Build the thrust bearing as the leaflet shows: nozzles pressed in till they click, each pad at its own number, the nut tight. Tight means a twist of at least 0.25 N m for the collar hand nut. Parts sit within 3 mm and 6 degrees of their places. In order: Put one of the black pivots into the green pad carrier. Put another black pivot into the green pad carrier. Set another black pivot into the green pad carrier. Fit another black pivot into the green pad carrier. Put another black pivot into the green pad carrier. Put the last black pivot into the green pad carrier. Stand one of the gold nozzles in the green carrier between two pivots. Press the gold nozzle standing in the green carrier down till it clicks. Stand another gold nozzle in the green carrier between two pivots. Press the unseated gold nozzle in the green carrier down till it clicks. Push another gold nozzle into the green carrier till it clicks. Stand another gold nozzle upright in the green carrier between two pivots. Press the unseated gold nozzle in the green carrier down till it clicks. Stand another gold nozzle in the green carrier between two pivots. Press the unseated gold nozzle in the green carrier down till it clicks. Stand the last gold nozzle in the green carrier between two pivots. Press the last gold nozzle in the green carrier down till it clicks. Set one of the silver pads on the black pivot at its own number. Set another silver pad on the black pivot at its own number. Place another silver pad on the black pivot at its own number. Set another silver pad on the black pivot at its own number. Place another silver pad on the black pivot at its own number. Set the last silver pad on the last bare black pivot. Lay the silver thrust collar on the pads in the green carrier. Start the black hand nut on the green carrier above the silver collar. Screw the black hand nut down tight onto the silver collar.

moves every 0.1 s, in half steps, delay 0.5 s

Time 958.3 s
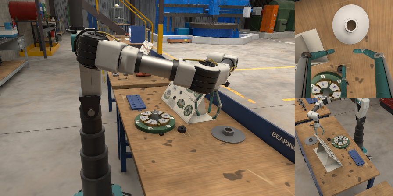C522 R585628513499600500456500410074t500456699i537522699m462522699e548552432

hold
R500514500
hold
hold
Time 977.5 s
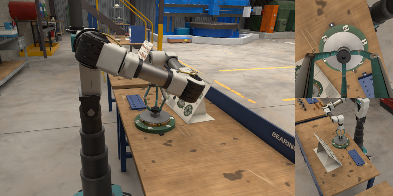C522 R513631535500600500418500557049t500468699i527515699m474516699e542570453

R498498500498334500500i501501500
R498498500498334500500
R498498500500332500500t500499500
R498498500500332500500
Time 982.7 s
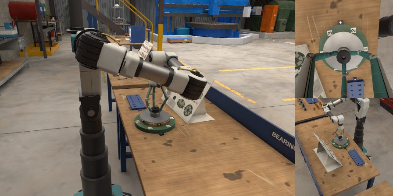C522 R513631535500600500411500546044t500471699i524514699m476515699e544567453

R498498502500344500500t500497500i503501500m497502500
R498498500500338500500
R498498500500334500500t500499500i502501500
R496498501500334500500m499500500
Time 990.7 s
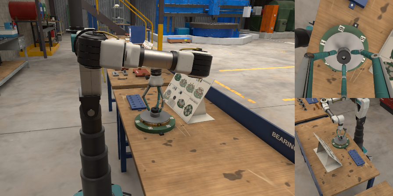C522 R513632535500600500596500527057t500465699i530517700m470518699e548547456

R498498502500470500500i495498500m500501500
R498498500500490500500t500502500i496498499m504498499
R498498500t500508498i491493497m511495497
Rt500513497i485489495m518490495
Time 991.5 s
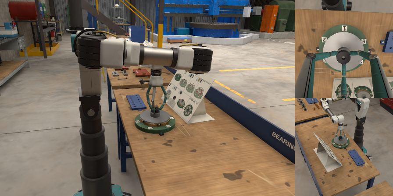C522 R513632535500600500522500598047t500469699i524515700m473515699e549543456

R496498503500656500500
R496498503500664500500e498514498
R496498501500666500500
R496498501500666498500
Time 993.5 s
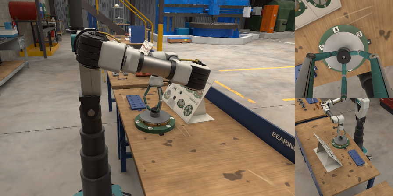C522 R513632535500600500436500424044t500471698i525514699m476515699e547558454

R498498502500658498500t500509498i486493496m510490497
R498496502500618498500t500503499i495498499m503497499
R498498502500562498500t500499500i501500500m500501500
R498496502500482500500t500499500i501501500m499501500
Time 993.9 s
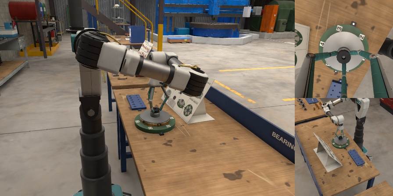C522 R513632535499600500400499502044t500471698i525513699m476515699e545564453

R498498500500412500500t500499500i501501500m498501500
R498498500500366500500t500498500i501501500m498501500
R498498500500344500500t500498500i502501500m498501500
R496498501500336500500
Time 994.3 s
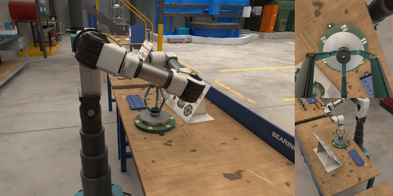C522 R513632535500600500430500572046t500470698i525514699m475515699e543570453

R498498500500334500500t500501500i503501500m498501500
R498498500500334500500t500500501i502501500m498501500
R498498500498334500500t500499501i501501500
R498498502500334500500i500501500m498500501
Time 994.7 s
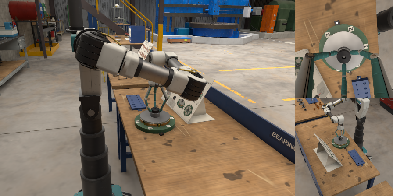C522 R513632536500600500407500538051t500467699i528515700m473516699e543568453

R496500503500332500500t500499500i500501500
R498498500500332500500m499500500
R496498501500334500500
R498498500500334500500
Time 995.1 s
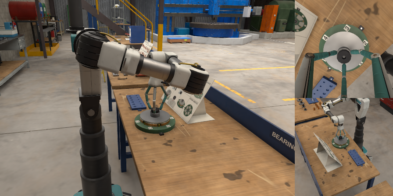C522 R513632535500600500412500452054t500467699i530516700m471517699e546562453

R496498503500334500500
R498498500498332500500
R496498501498332500500
R498498500500332500500
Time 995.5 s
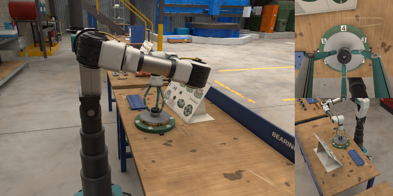C522 R513632535500600500483500401056t500465699i530517700m470517700e547556454

R498498500500334500500
R498498500500334502500
R498498500500334500500
R498498502500334500500
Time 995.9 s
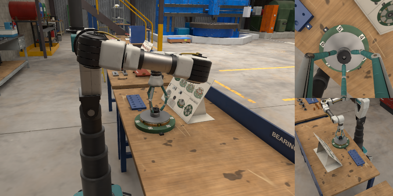C522 R513632535500600500566500425056t500465699i530517700m470517699e548552455

R496500503500332500500t500503500i497499500m502499500
R498498500498332500500t500505500i496498500m504498500
R498498500498342500500i496498500
R498498500498384500500t500505500i496497500m504498500
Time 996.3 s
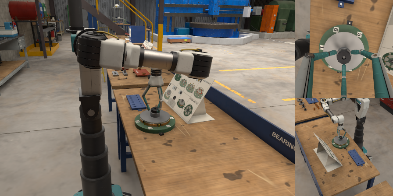C522 R513632535500600500600500505056t500465699i530517700m470517699e548548455

R498500502500432500500t500499500i496497500m504498500
R498498502t500499500i496497500m500500501
Rt500505499i495497499m504498499
Rt500512497i490494497m511494497
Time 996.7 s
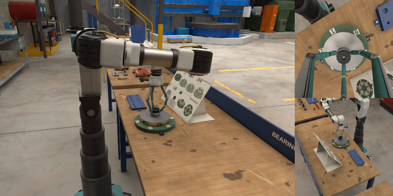C522 R513632535500600500558500581050t500469699i527516700m472516699e549545456

Rt500517496i484490495m518490495
R498498500500506500500t500518495i481487493m520488493
R498498502500544500500t500520495i478485492m523486493
R498498502500588500500i477485491m523485492
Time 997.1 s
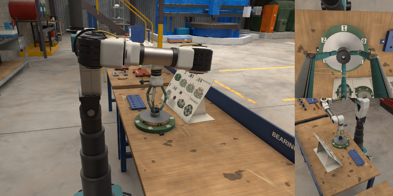C522 R513632536500600500523500597048t500468700i525514700m473515700e549543457

R496498503500622498500m522484492
R496498501500640498500m521484492
R496498501500646498500e499512496
R496498501500648500500
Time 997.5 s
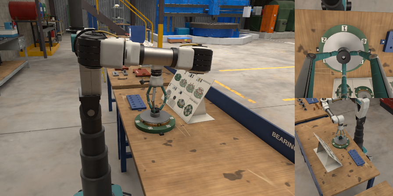C522 R513632535500600500524500597044t500471699i524514699m476515699e549543456

R496498501500648500500
R496498501500648500500
R496498501500650500500
R496498501500650500500m521483492
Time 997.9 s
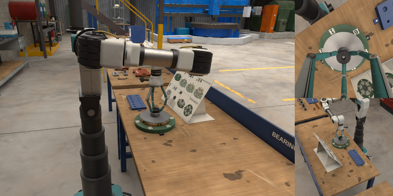C522 R513632536500600500576500565044t500471699i523514699m476515699e549545456

R496498501500650498500
R494498501500648498500
R495498503500648498500
R495498503502648500500
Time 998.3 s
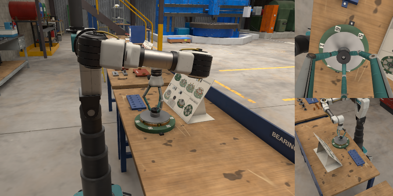C522 R513632535500600499600500492044t500471699i523514699m476515699e548547456

R495498503502650500500
R495498503500650500500i478484491m521482492
R495498503500650500500
R497498505500650498500
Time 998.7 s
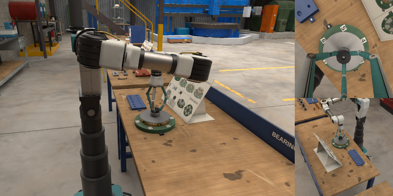C522 R513632535500600499563499423044t500471699i523514699m475515699e548551455

R497498505500648498500
R497498505500644498500i476485491m520481492
R497498505500618500500
R496498503500588500500e497512495
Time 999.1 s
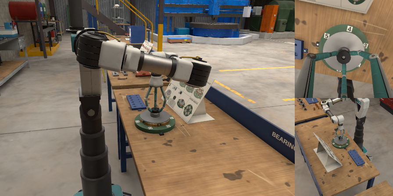C522 R513632535500600500488500401044t500471699i524514699m476515699e547555454

R497498505500564500500
R498496502500552500500
R498498502500548500500m518482493
R498498502500544498500
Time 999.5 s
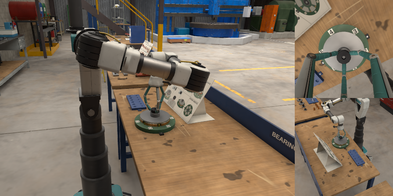C522 R513632535500600499422500438044t500471699i524514699m476515699e546560454

R498498502500536498500i474488491
R498498502500528498500
R498496502500522500500
R498496502500518500500
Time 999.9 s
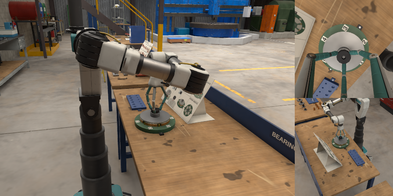C522 R513632535500600500404500471044t500471699i526512699m476514699e545562454

R498498502500518500500
R496498503500518500500
R496498503500524500500
R496496503500532500500
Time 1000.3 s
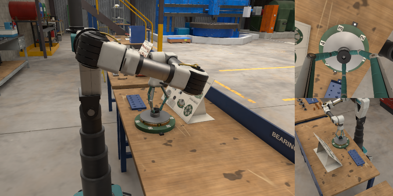C522 R513632535500600500401500489044t500471699i526513699m476514699e545563454

R498496502500540500500
R498496502500544500500
R498498500500546500500i473489491
R496498501500494500500
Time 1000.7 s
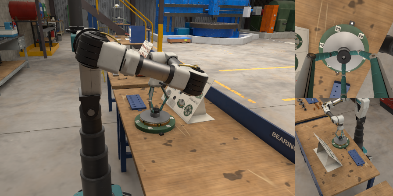C522 R513632535500600500400500499044t500471699i525514699m475513699e545563453

Ri471492491m516481493
hold
hold
hold
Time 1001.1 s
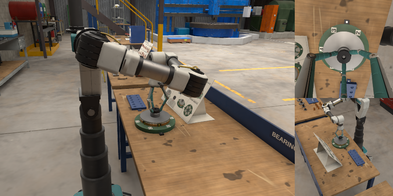C522 R513632536500600500402500519044t500471699i527511699m477514699e544565453

R496498503500516500500t500522494i471487490m522482492
R496498503500530500500t500524493i469486489m525481491
R496498503500530500500
Ri467488488m524479490
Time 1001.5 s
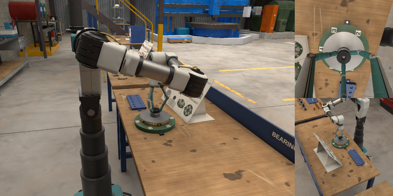C522 R513632535500600500401500513044t500471699i525513699m475513699e544565453

hold
Ri465490488m521477490
hold
hold
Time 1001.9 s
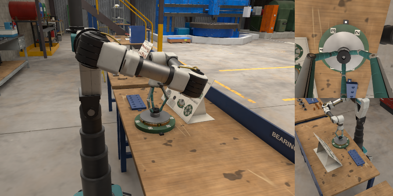C522 R513632535500600500402500521043t500471699i526512699m476514699e544565453

Rt500512497i482495495m511488496
Rt500501500i500500501m501500500
Rt500499500i501500500m499501500
R498494502t500499500i501501500m499501500
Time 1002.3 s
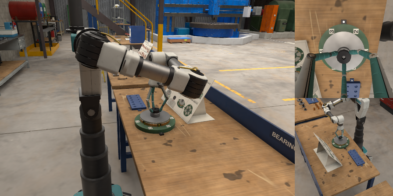C522 R513632535500600500403500526043t500471699i526511699m477514699e544566453

R496474501t500499500i501501500m498500500
R494446499t500498500i502502500m498501500
R482412493t500495500i504504500m494502500
R468388484i503505500e522420506
R452378473e522406508
R440384465i500502500e523390503
R437402464i500501500e515408505
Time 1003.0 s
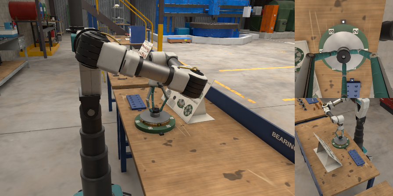C522 R513632535500600500404500527049t500468699i529512699m475516699e544565453

R446424468i500501500e507432507
R463452479
R480474490
hold
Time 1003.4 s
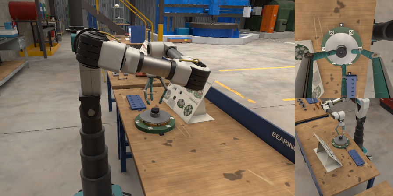C522 R509617534500600500404500527059t500464699i532517700m469518699e547556454

hold
hold
hold
hold
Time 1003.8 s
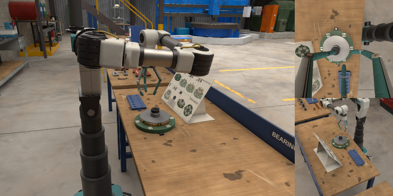C522 R501603528500600500404500527059t500464699i532518700m469518699e549544455

hold
hold
hold
hold
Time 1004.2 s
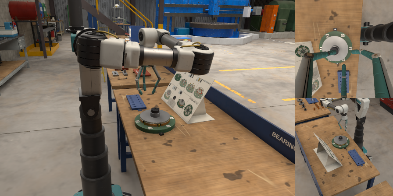C522 R500602528500600500404500527059t500464699i532518700m469518699e549543456

hold
hold
hold
hold
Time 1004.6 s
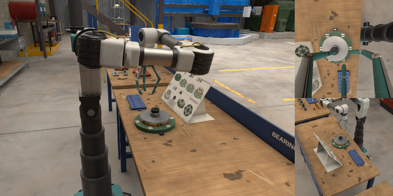C522 R500602528500600500404500527059t500464699i532518700m469518699e549543456

hold
hold
hold
hold
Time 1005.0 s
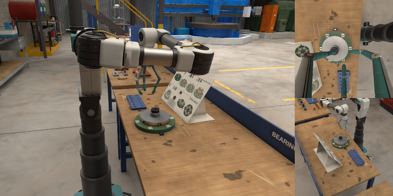C522 R500602528500600500404500527059t500464699i532518700m469518699e549543456

done
